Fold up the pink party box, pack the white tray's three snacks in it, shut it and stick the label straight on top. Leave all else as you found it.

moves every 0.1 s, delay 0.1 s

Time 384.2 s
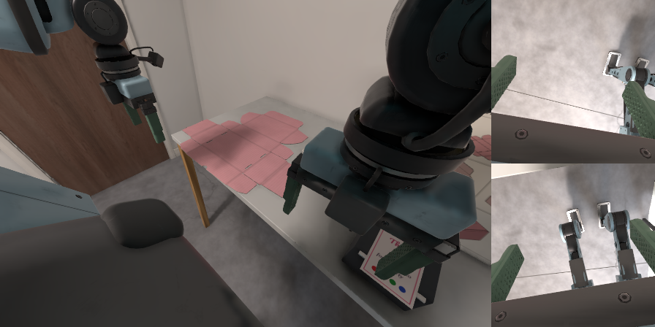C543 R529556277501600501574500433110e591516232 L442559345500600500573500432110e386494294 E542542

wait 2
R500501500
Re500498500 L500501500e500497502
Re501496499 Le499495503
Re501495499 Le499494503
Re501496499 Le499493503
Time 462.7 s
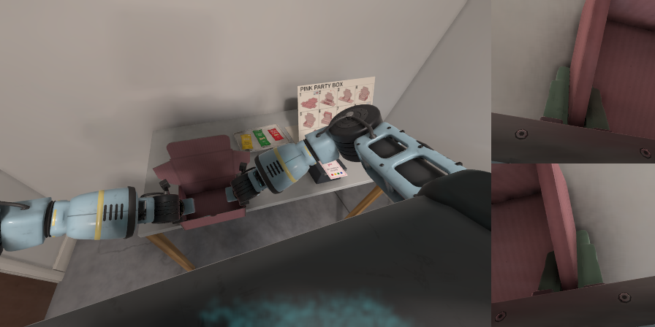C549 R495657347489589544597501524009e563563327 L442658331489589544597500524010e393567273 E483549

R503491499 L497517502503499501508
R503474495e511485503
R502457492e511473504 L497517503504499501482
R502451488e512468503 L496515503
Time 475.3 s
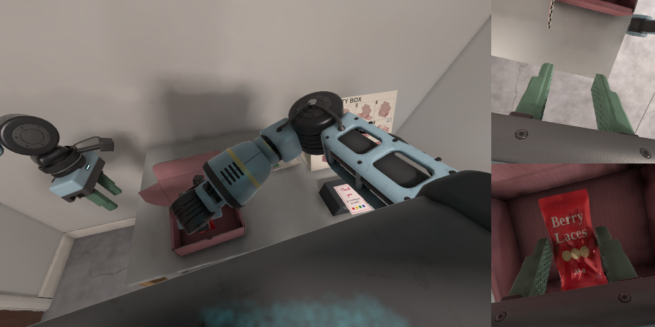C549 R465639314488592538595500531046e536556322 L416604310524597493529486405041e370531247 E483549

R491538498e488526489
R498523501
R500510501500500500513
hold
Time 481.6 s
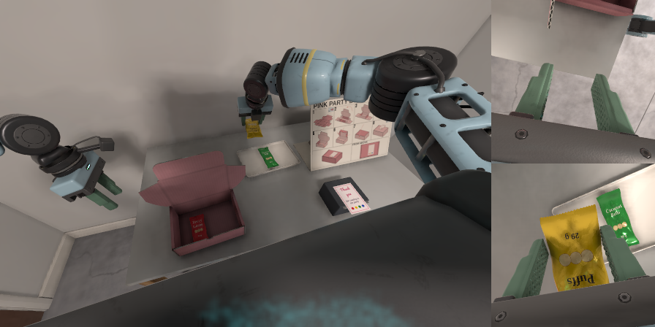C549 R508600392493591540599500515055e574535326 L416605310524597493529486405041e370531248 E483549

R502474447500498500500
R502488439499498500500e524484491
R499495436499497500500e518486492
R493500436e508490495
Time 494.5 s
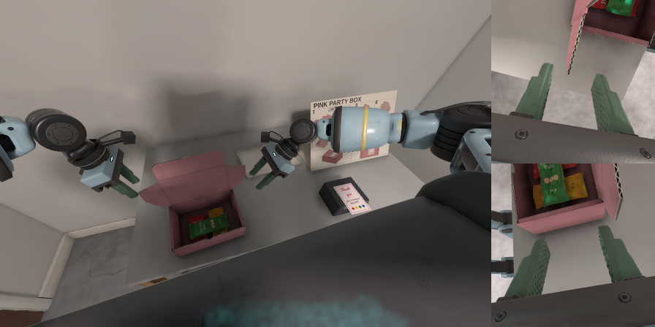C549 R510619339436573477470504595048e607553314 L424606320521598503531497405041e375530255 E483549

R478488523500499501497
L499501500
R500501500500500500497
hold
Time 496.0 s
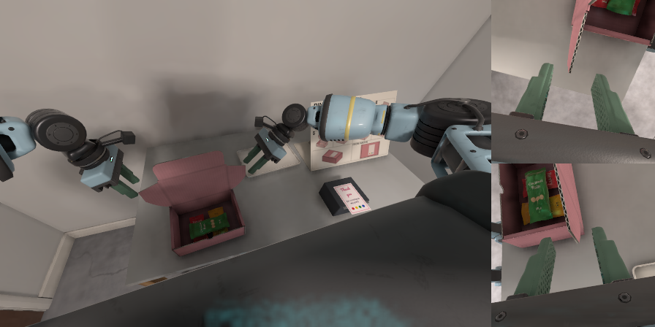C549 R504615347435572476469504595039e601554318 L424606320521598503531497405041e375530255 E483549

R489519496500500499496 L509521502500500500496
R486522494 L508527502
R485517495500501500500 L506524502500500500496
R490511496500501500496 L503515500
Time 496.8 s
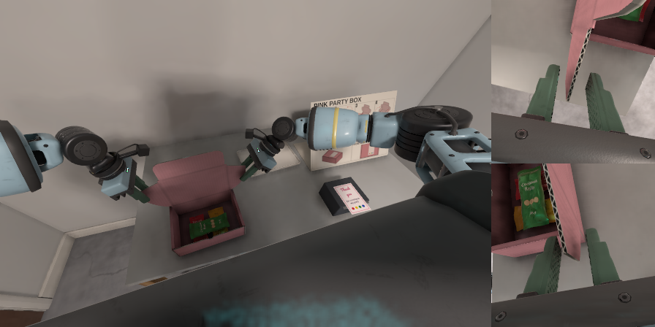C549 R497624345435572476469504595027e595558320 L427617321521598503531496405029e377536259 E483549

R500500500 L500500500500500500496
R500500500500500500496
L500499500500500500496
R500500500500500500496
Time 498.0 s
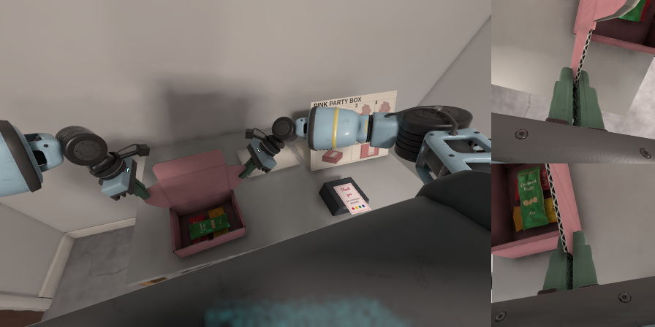C549 R497624345435572476469504595002e595559320 L427617321521598503531496405003e377536259 E483549

R501500499500502500500 L501500499501499500500
R502500495502511500500e512489497 L503500495502489500500e497493495
R503501491503520500500e518481495 L504500490504480501500
R502501490503519501500e513481496 L505500490504481501505
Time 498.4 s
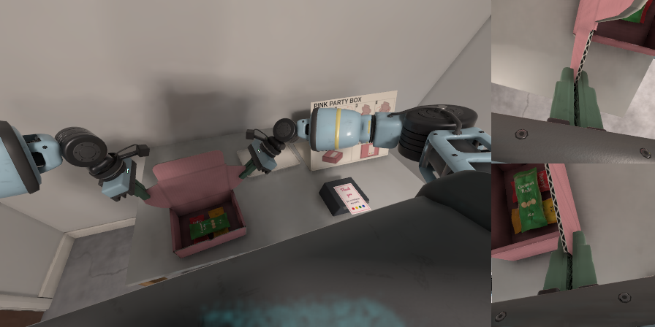C549 R498624344433572482476502597002e598557319 L428617319520598505537497407002e377534258 E483549

R501501493502514500500 L504500494503486500500
R500501496501511500500 L502500497502489499500
R501502496501511500500 L502500497502490500500
R501501495501510500500e495482503 L503500495502489500500
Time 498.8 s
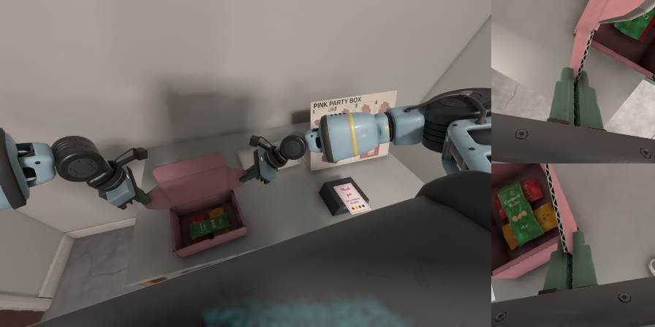C549 R498624341430571501499498600002e601549318 L429617317516598513557501418002e375531256 E483549

R501502494500509500500e500494500 L503500495502490500500
R500502495500509500500e504506498 L503500496502491500500
R499502494500509500500e508517495 L503500497502491499500
R499502496501509500500e512525493 L503500497502491499500e497504497
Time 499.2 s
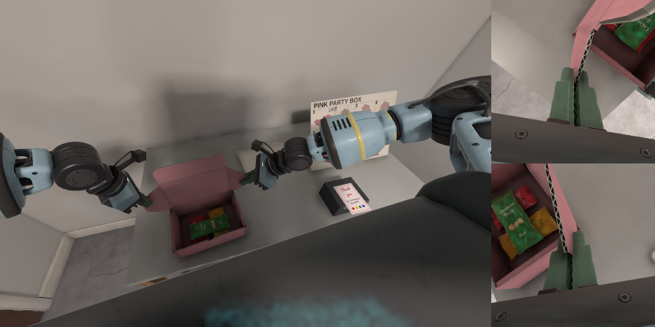C549 R498624338430570513514496599002e603548318 L431617314513597518570504429002e375530255 E483549

R499502496501509500500e510524493 L503500498502491499500
R500502496501510500500e508524493 L504500497503491499500e496507497
R499503494501515501500 L506501495503486499500e498506498
R498504491502521502500 L508502493505479499500
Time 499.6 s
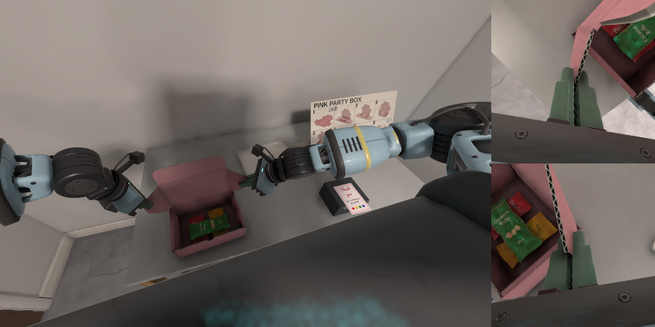C549 R498624337431569523526494596002e606556315 L432617313511597522578505437002e374532254 E483549

R497504490503525503500 L510502493506475499500
R496504490503526503500 L511502493506474498500
R494505491503527504500 L511502494506474497500
R494505491503527504500 L511502495506474497500e505509510
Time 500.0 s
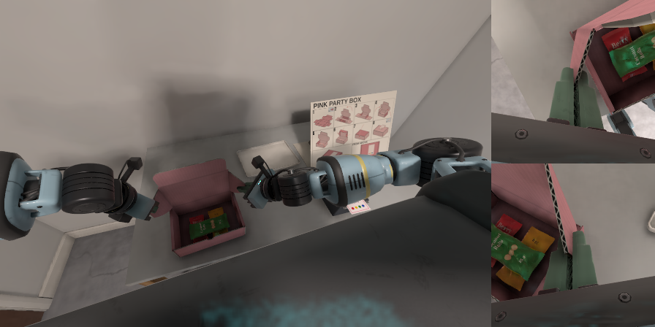C549 R497625333440564548557492582002e605573311 L435618310502595531594508468002e375535256 E483549

R494505492502527504500e465537498 L512503496506474496500e508509513
R493505493502526505500e461535497 L512503497506474496500e509511514
R492505494502526506500e459535493 L511502498507474495500e510513514
R492505493502526506500e457534490 L511503498507474495500
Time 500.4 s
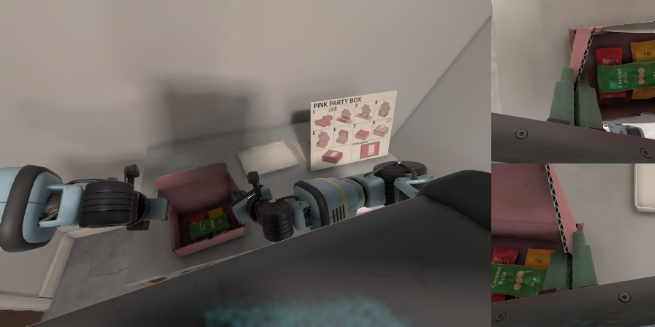C549 R494626329458557571585496553002e591589309 L440619308492592538600506507002e379539262 E483549

R495507493506521506500 L510505496510480497505
R499510493512513507500 L508509492515488500500
R502514493517505507500 L506513488519495503500
R505515493520501506500e499513487 L505515487521500505500e513530510
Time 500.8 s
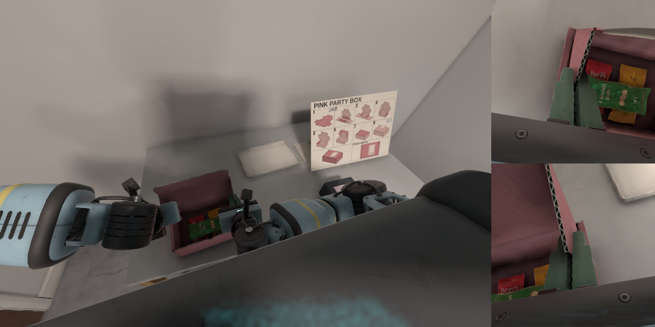C549 R491628326475545586596503526002e578602304 L444622306482585549593499536002e384547267 E483549

R505516494521499504500e500510490 L504515488520503506500e515530510
R505515496520498503500e499508491 L503514489518504507500e515529508
R504511498513498501500 L502510492512503504500e510520504
R502506499506500500500
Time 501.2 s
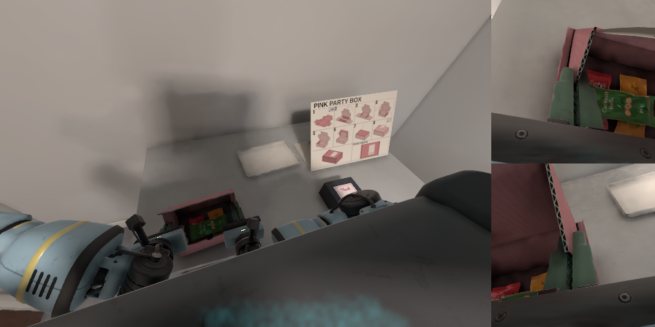C549 R492633323471515594596503529002e578606300 L445628301475565572594500534002e391560272 E483549

L500500499501501499500
R501503501
L500500499500501499520
L501499499
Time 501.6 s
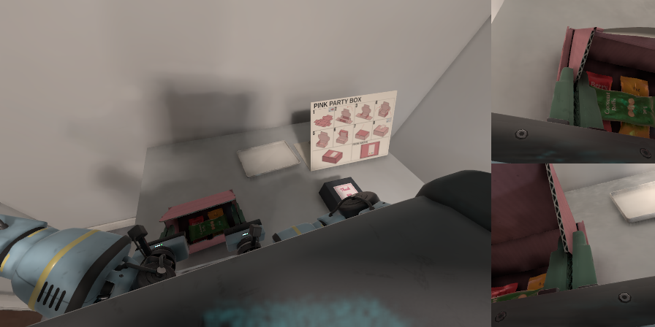C549 R492634322469510595595502531002e577607299 L445630301474561575594500533003e392562272 E483549

L502499498499501499500
L516493496496507502500
L536485493491515506500e521486519
L548479492488521509500e531478525
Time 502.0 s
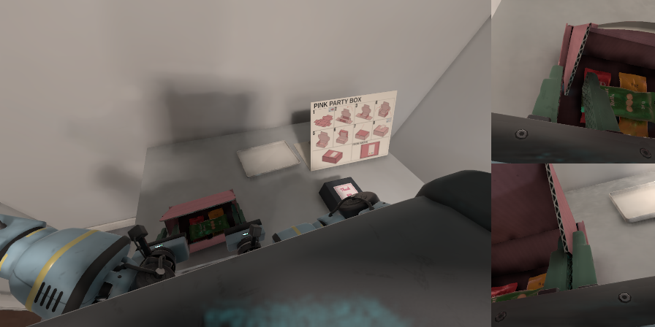C549 R493634322470510595595502530002e578607299 L450627299478564574597503526023e396559276 E483549

L553477492486524510500e534473525
L551476493486524511500e534469522
L548473494486524511500e533465517
L545468496486524511500e528461512
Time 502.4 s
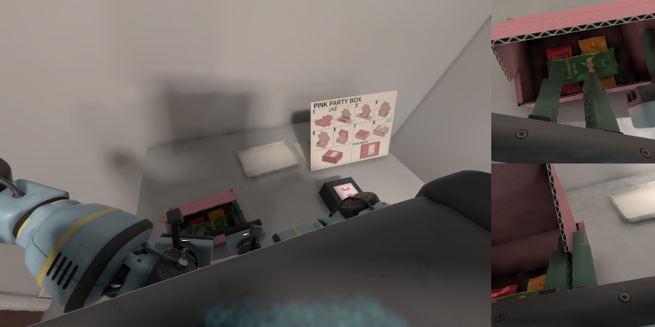C549 R493634322470510595595502530002e577607299 L469619296491574566598518494023e407550283 E483549

L541465498486524510509e523459507
L530459503486524510500
L517453509486523510513
L498455518486523510500
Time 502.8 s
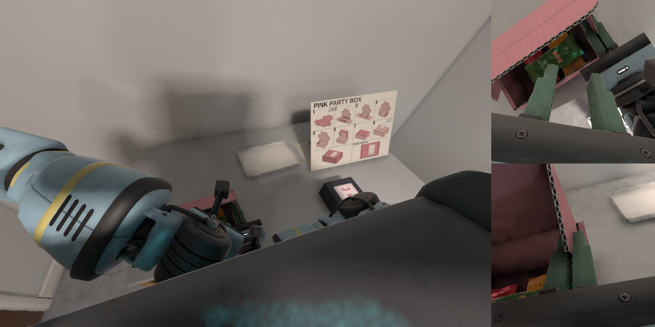C549 R493634322470510595595502530002e577607299 L487603295500586551585527455032e416532286 E483549

L481465526486523510512
L469483532487523510500
L464502535487524511514
L469523530486524511500
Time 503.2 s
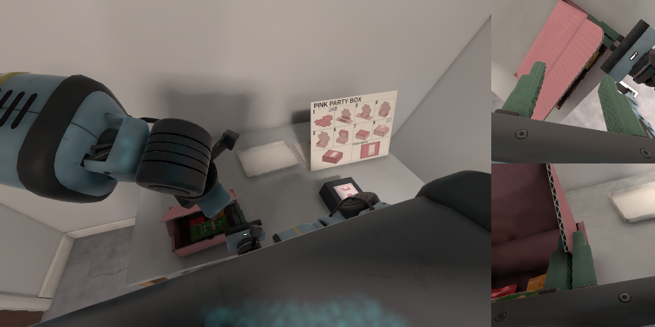C549 R493634322470510595595502530002e578607299 L481588305501595532561525425056e406522279 E483549

L479541521487522510500
L491543505491516507500
L501530490
L505522484500502501500
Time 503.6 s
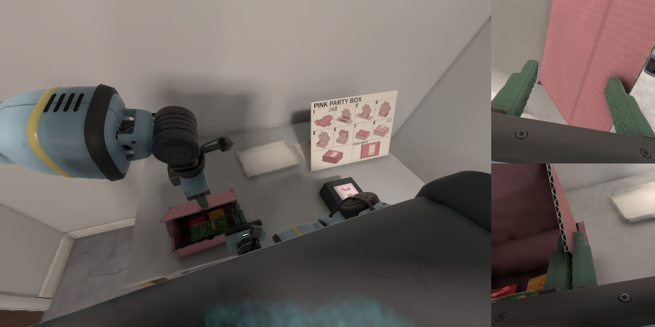C549 R493634322470510595595502530002e578607299 L472602314496599515532515407070e404531280 E483549

L504526486
L501529493e504513503
L499528501500500500497
L497524506
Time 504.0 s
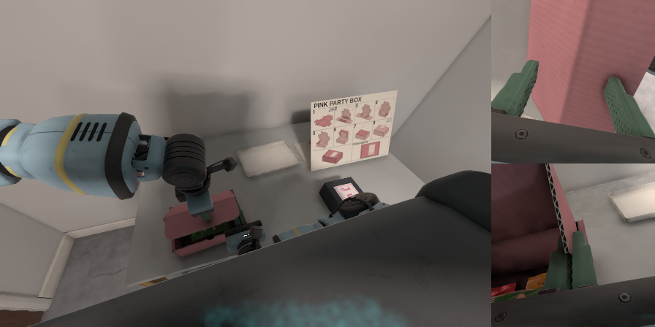C549 R493635322470509595595501530002e577607299 L473613310495599515531515406069e405537282 E483549

L497520507501500500496
L497515507
L497512508501500501496
L497508507
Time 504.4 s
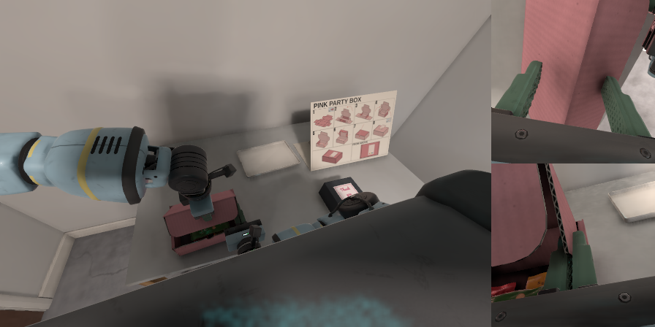C549 R493635323470510595595501530002e577607299 L472619312496599515531515406062e405541283 E483549

L499504504501500500496
hold
L500501502501500500496
hold
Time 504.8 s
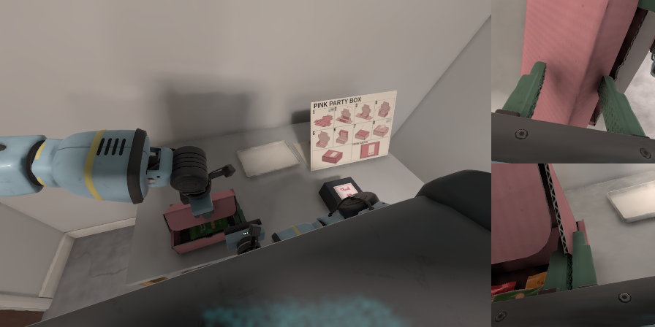C549 R493635323471511595596501529002e577607299 L472621314496599514530515406055e405542283 E483549

L500500501501500500496
hold
L500500501501499500496
hold
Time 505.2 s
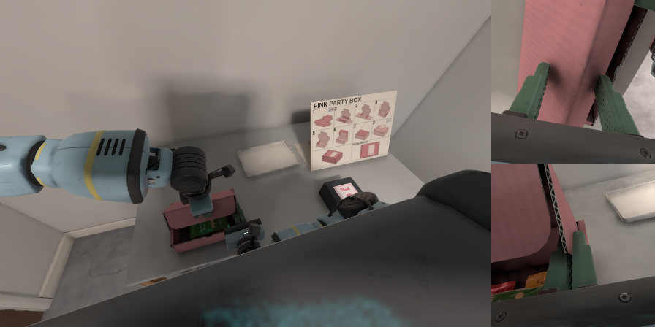C549 R493635323471511595596501529002e577607299 L472621314496599514530515406048e405542283 E483549

L501500501501499500496
R500500498500499501520
L501500501500500500496
R503500492
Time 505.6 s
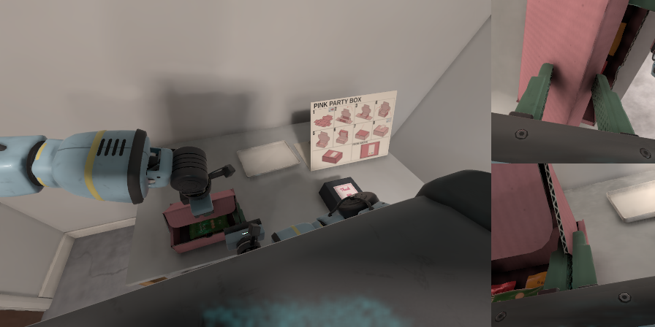C549 R493635323471511595596501529005e577607299 L471621314495599515531516406041e405542283 E483549

R511498475e511511485 L501500500500500500496
R522497464e525517471 L500502498502501501500
R538501474e540508473 L499507493508503502500
R550504494502500497500e548490488 L498512490513504504500
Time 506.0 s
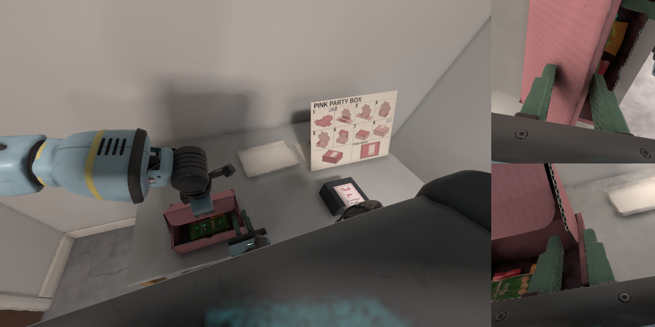C549 R499634312470511595596502530022e587611290 L471622314494598517529518406035e406542283 E483549

R555507517505499486500e549474504 L499515489516503505500
R556506528507498476500e548466509 L501517489517501505500
R560500522508498471500e548462505 L502518490518500505500
R564495508508498471500e549460497 L503518491518500505500
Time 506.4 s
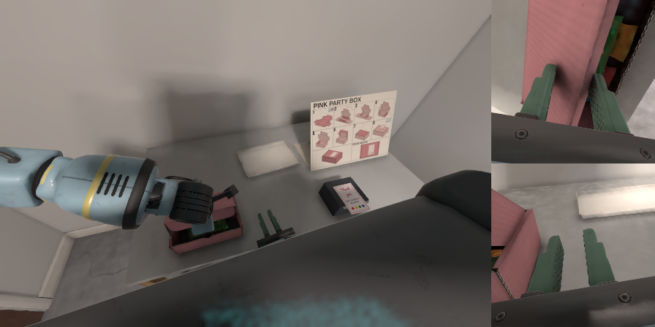C549 R520636317471511595593482531022e603602291 L471627310489592538524539411035e408544284 E483549

R565492497508498472500e548459489 L502518493518500504500
R566491491508498471500e545459483 L503517493514501503510
R565491488508498471500e541459479 L502511493501501500500
R564493486509498472503e536460477 L502506492488500497519
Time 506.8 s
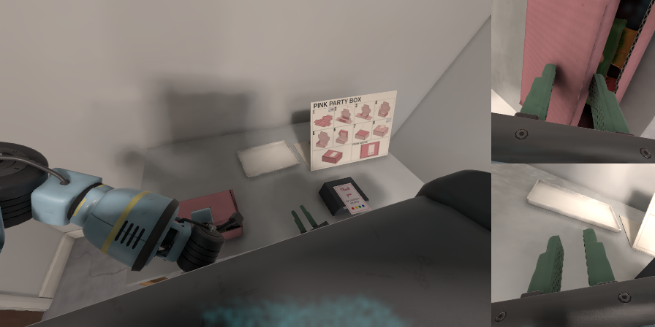C549 R551633317473512596571436528022e628580285 L472635307483579560521562424043e415554287 E483549

R565495484509498472500 L501503494484499496500
R565499485508498471500 L502504493483500495510
R564505488508498471500 L502503492483500495500
R563511493508498471500 L502502492483500495505
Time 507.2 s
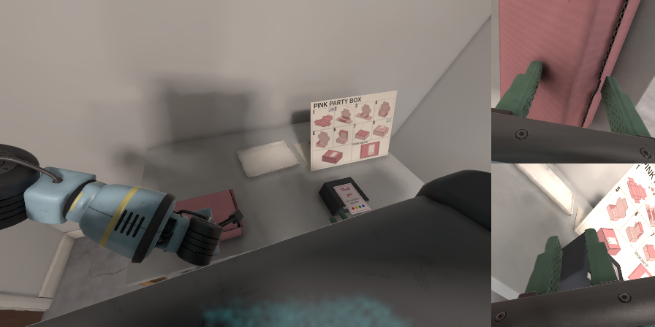C549 R576631311475512596542412522025e637567276 L473636304488589543524545414065e411552285 E483549

R560520502509498472500 L502506492484500495500e493497498
R550524509508498475500 L502510494487500496500e497502499
R528516507504499486500 L501518496e500510499
L501519498
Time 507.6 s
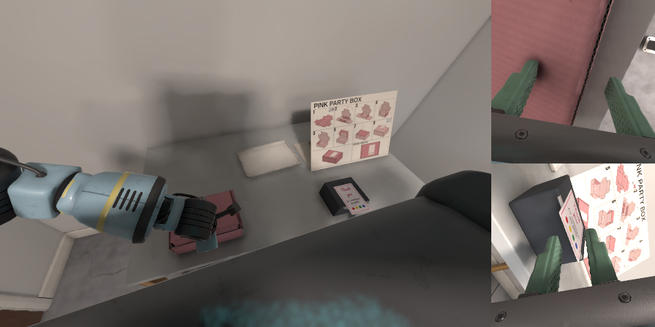C549 R601639310476510597502401511025e640562272 L474638301494597522526523406070e408551284 E483549

L500513499499500500500
hold
hold
hold
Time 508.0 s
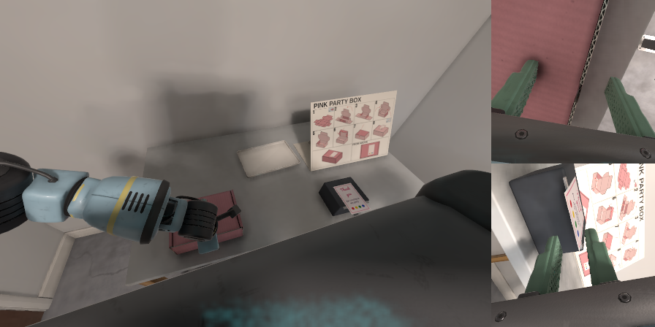C549 R603640311477510597498401510025e640563272 L474643301494598521526521406070e409554284 E483549

hold
R497500511 L496478501
R494500522 L489457502499500500496
R493499526 L470457507
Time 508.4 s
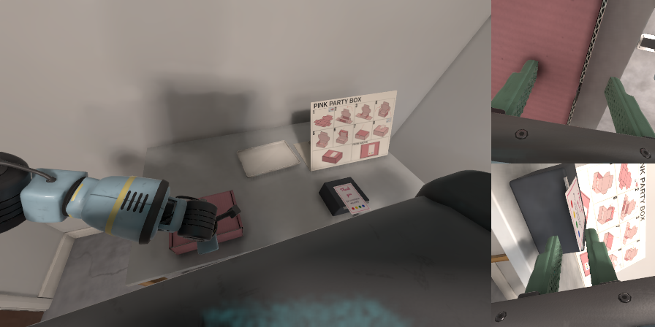C549 R603640312477510597498401510025e640562272 L473640300494598520526521406070e408552284 E483549

R494500523500500499496 L452474509500500500496
R496500514 L442486512e455481469
R498500505500500500496 L440492512500500500496e459485466
L441493512e462489464
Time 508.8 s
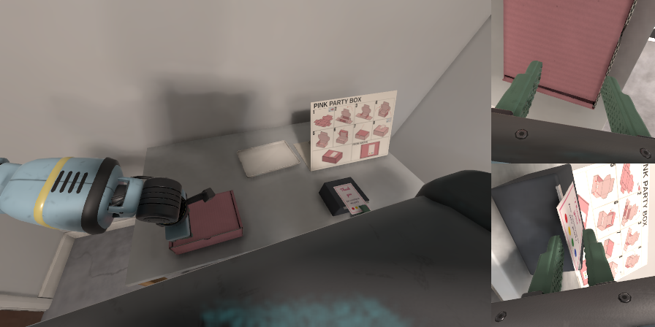C549 R600640321477510597497401510021e640562274 L456627304495598520526521406062e392541274 E483549

R501500500500500500496 L444493511500500501496e468492466
L465497507e482497479
R500500500500500500496 L488499503500500500496e495499493
hold
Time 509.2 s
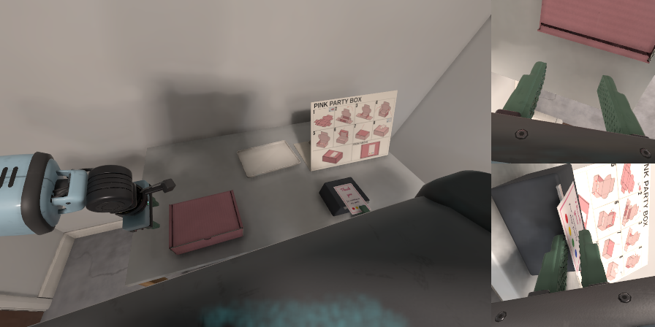C549 R600640322477510597497401510014e640562274 L434624309495598520526521406054e379538261 E483549

R501501500499500500497 L501502499500499500496
hold
R500500500500500500497 L500500500500500500496
hold
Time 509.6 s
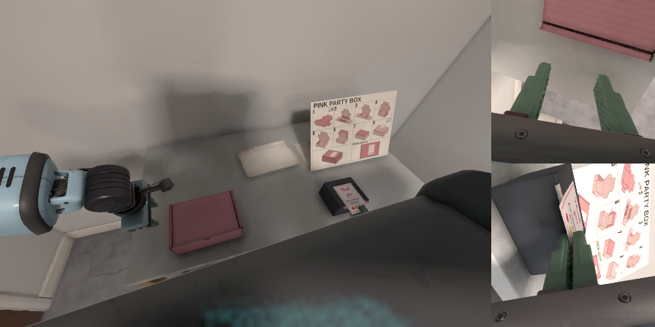C549 R600640322477511597497401510003e640562273 L434625309495598520526521406046e378538261 E483549

L501500500500500500496
L500500500
L500500500500500500496
hold
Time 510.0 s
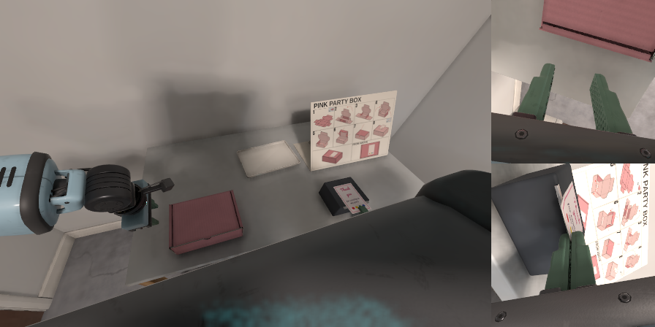C549 R600640322477510597498401510000e640562274 L434625309495598520526521406038e378538261 E483549

L500500500500500500496
hold
L500500500500500500496
hold
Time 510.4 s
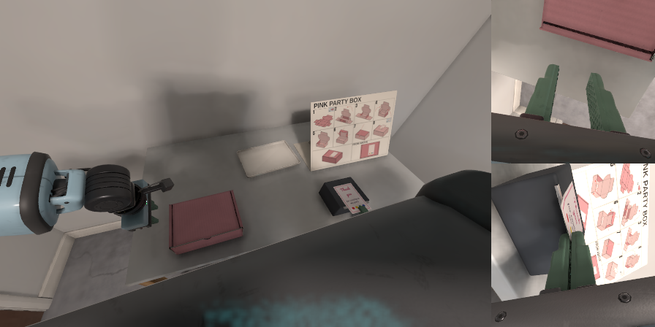C549 R600640322477510597498401510000e640562274 L434625309495598520526521406026e378538261 E483549

L500500500500500500496
hold
L500500500500500500496
hold
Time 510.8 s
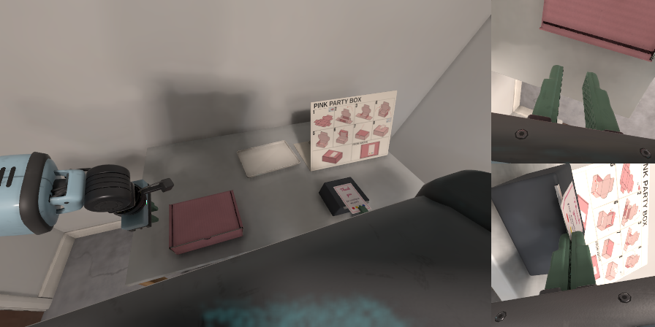C549 R600640322477510597498401510000e640562274 L434625309495598520526521406018e378538261 E483549

R499497500 L500500500500500500496
R496475499
R489453499 L500500500500500500496
R468459495500500500500
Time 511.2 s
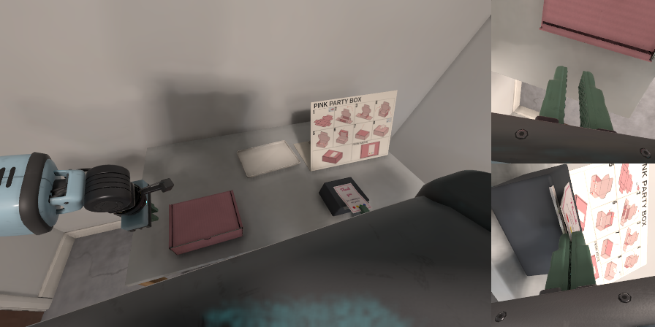C549 R600636322477511597498401510000e641558271 L434625309495598520526521406014e378538261 E483549

R448479493 L500500500500500500497
R438495494
R436501494500499500500 L500500501500500500497
R436502493 L500500500
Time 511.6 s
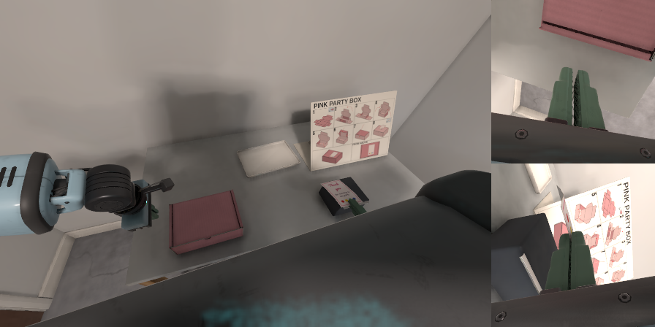C549 R581625320477511597498401510000e641558272 L434625309495598520526521406004e378538261 E483549

R436502492500499500500
R435503493
R435503493500499500500e458552523
R435503492e452550521
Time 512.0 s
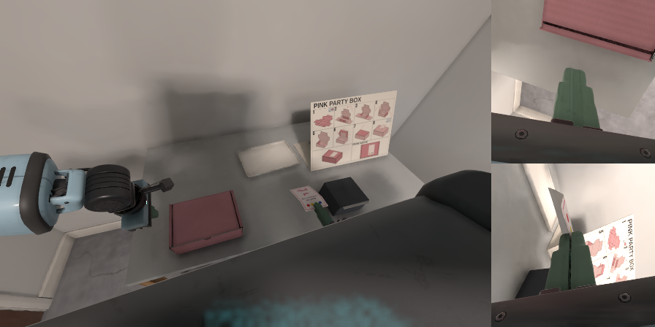C549 R553626317476510597498401510000e629579283 L434624309495598520526521406000e378538261 E483549

R435502493500499500500e448546517
R435502493500499500500e445543511
R436503492500499500500e447542500
R436503492e448541490
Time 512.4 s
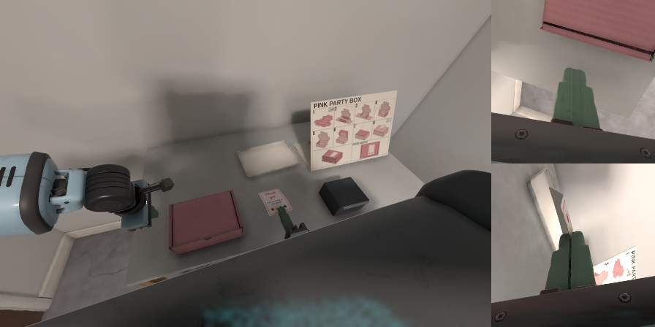C549 R525626314476510596497401510000e607600290 L434624309495598520526521406000e378538261 E483549

R436502492500499500500e447537484
R435502492e444529487
R435503492e440520492
R435503493500499500500e439514493
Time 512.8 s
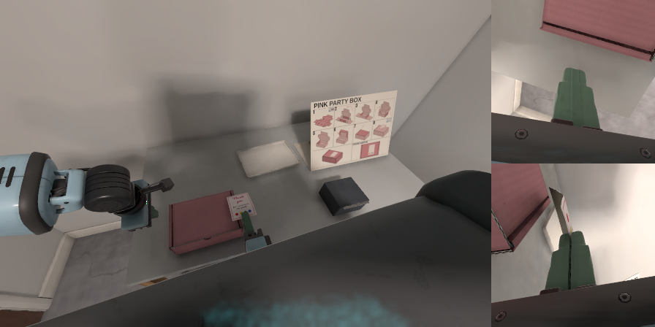C549 R494628311475510596497401510000e576617285 L434624309495598521526521406000e378538261 E483549

R440502493e444509492
R462501495
hold
hold
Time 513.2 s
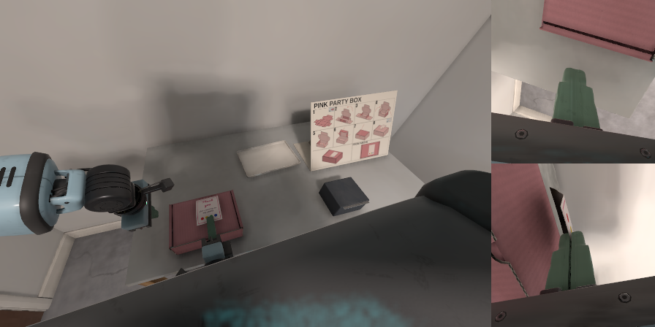C549 R474628308475510596497401510000e561620282 L434625309495598520526521406000e379538261 E483549

hold
R500500500500499500500
hold
R501503500 L513502506
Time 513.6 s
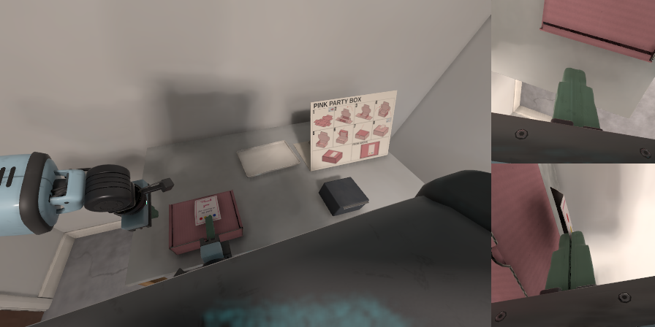C549 R474628308474510596497401510000e560620282 L434624309495598520526521406000e378538261 E483549

R504508499 L537505518
R505513499499499500500 L554507527e545507544
R504514498 L560507530
R503513497 L555514527
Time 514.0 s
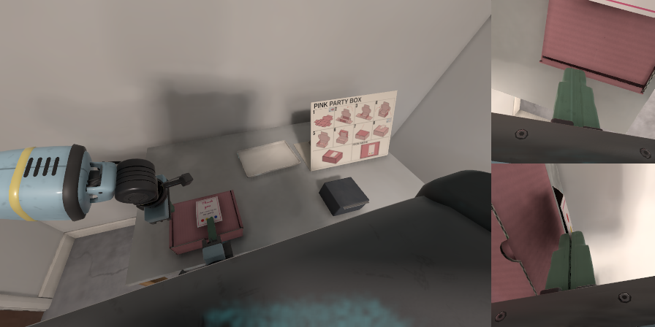C549 R475632308473511596497401510000e562620281 L450627317495598520526521406000e395541276 E483549

R501513496 L546527522
R501511497 L532533515
L515532507e520520509
R500501500500500500515 L503524502
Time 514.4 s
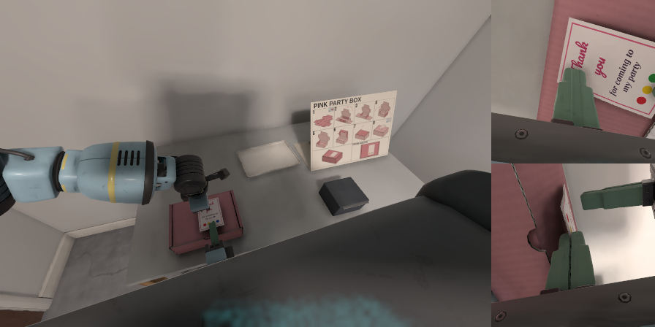C549 R475637307473511596497401510000e563621280 L467636325495598520526520406000e408549284 E483549

R499498500 L499511500
R499498499
R500501497
R503501488 L499504499
